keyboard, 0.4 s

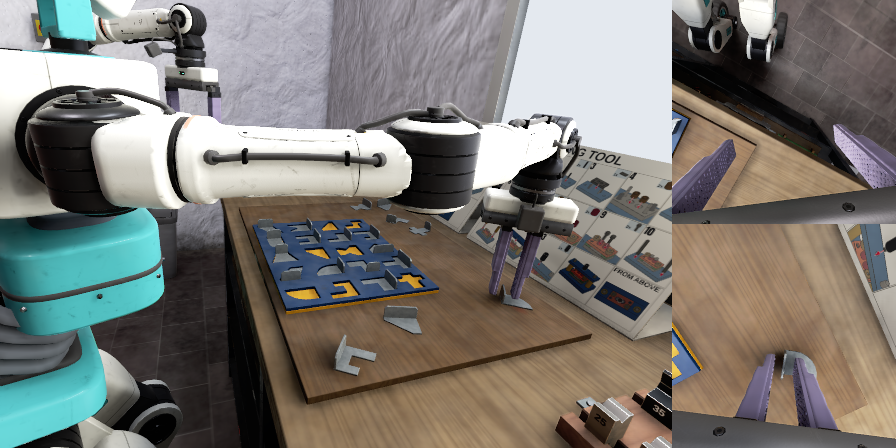R 317 315 563, 0 100 0, 96 0 -29, 24. L -332 169 925, 0 100 1, -85 0 52, 128. Base. Camera 350, 3 36 93, 100 -8 0

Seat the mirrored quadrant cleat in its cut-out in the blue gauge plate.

R> x24
